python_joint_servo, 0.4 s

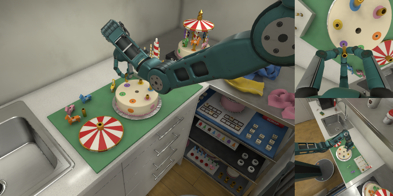R joints -1 42 71 -39 -99 -116, 609 -59 140, 0 0 -100, -27 96 0, 11, tips 0 -12 152, 13 8 152, -11 6 152. Torso joints 806. Base. Camera 30 408 654, 51 -55 -66, -71 -70 2
arm.servo_j([-0.018, 0.736, 1.237, -0.679, -1.721, -2.023])
arm.gripper.move(0.011)
arm.move_thumb(0.000, -0.012, 0.152)
arm.move_index(0.013, 0.008, 0.152)
arm.move_middle(-0.011, 0.006, 0.152)
torso.move(0.806)
base.move(0.000, 0.000, 0.000)

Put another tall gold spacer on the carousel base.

arm.servo_j([-0.014, 0.727, 1.210, -0.674, -1.691, -2.000])
arm.gripper.move(0.000)
arm.move_thumb(0.000, -0.008, 0.150)
arm.move_index(0.007, 0.004, 0.149)
arm.move_middle(-0.005, 0.002, 0.149)
